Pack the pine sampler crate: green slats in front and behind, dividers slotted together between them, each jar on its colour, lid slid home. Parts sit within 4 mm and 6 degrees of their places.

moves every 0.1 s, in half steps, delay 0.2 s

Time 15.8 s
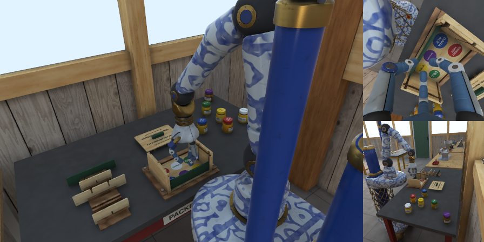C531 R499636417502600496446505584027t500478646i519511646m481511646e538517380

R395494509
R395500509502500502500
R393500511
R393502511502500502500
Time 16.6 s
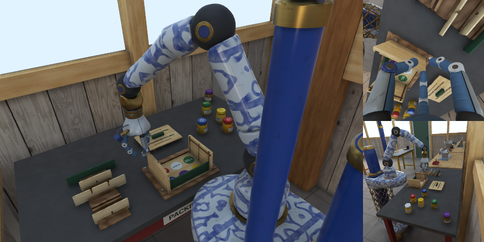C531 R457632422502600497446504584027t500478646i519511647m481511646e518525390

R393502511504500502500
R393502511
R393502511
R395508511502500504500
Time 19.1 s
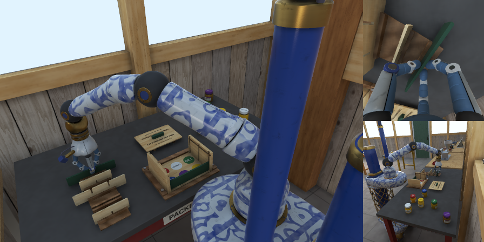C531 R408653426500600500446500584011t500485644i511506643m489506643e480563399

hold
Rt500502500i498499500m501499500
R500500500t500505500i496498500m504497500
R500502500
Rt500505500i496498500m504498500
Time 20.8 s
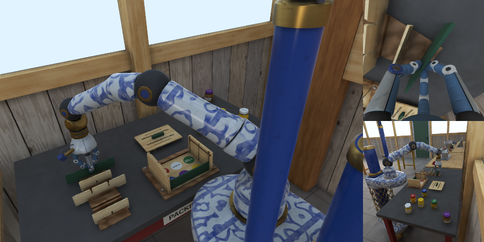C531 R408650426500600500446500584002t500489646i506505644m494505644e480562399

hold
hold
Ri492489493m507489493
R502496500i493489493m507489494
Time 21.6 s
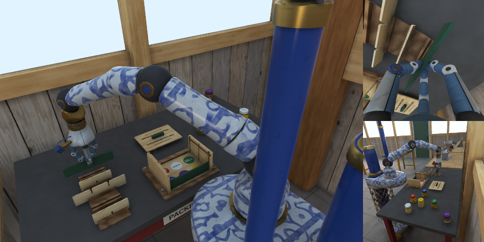C531 R408641426500600500446500584002t500488646i506505644m494505644e482559398

R569430515
R591454520498500498500i494489494m505489495
R603478525
R607492525498500498500
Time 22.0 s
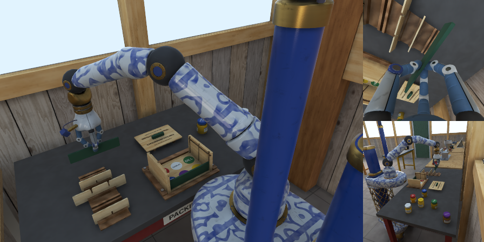C531 R419627428499600500446500584002t500488646i506505644m494505644e490548397

R609498523498500498500
R611500523
R611500525498500496500i495489494m504489495
R611500525496500496500
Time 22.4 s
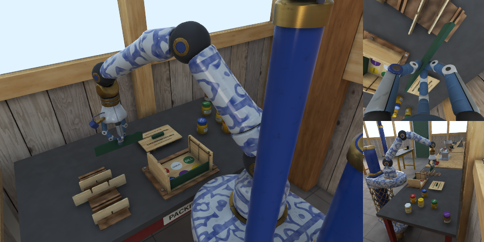C531 R441625433500600499446501584003t500488646i506505644m494505644e505534397

R611498525i496488495m503489496
R611498525
R607498525498500498500
R599502523
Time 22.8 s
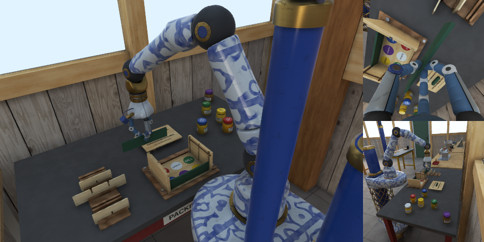C531 R464625438501600497446503584003t500488646i507504644m494505644e518526395

R575508519
R547514511498500496500
R522520505i497489495m502490496
R506522502
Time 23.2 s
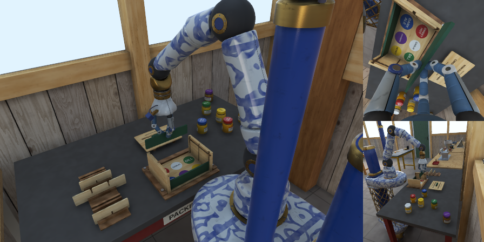C531 R483626442501600496446504584003t500488646i507504644m494504645e528522392

R500514500
R500506500
hold
hold
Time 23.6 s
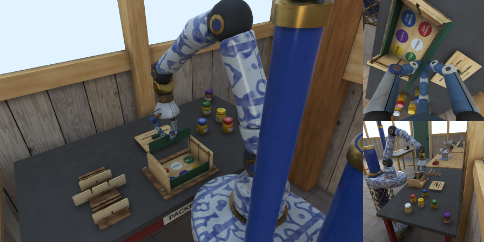C531 R484630442503600496446505584003t500488646i507504644m494505644e527523394

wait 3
R500506500502502502500
R498514500
R500518498
R500522500
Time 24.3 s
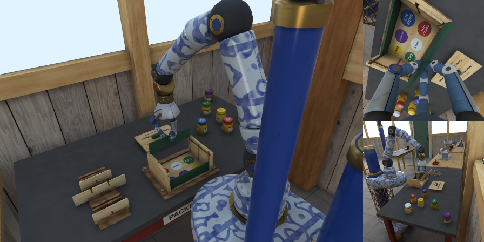C531 R484631442502600497446504584003t500488646i507504644m494505644e527523394

R500534500
R500548500t500516491m502490497
R500556500
R500556500
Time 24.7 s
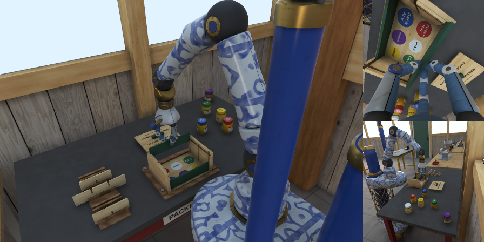C531 R484637442502600497447504584003t500488646i507504644m494505644e526524396

R500552498
R500546498
R500534500
R500522500i497490496
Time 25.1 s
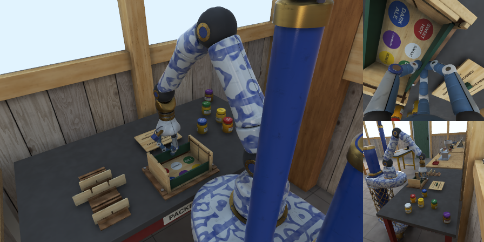C531 R484649442502600497447504584003t500488646i507504644m493505645e521528401

R502510500
hold
hold
hold
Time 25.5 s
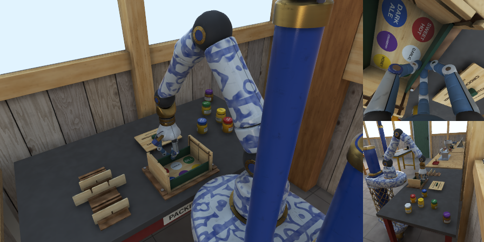C531 R484653442502600497446504584003t500488646i507504645m494505645e519530404

hold
R500500500t500508496i498495498m501496498
R500502500t500499500i499500500m501500500
Ri501500500m499500500
Rt500499500i502501500m498501500
Rt500498500i503501500m497501500
Rt500498500i503501500m497501500
Rt500492500i510504501m490505501
Rt500493500i509504501m490504501
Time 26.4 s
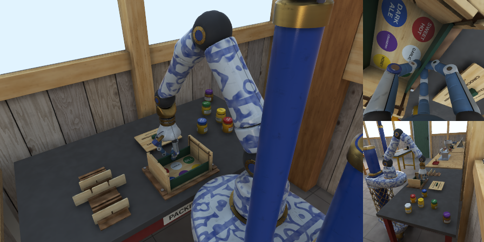C531 R484653442502600497446504584008t500485647i509506645m492506645e519530404

Rt500495500i507504501
Rm496502501
R500496500i502501501
R500480500
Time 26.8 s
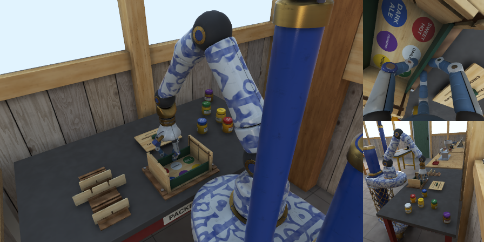C531 R484653442502600497446504584026t500478647i518510646m482510646e519530404

R498458500
R498430500
R492412497
R469420482
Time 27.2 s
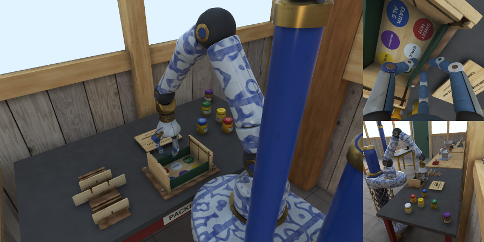C531 R484647442502600497447504584028t500478647i519511647m482511646e520528402

R442440462502500500500
R421468449
R412488442
R410498442
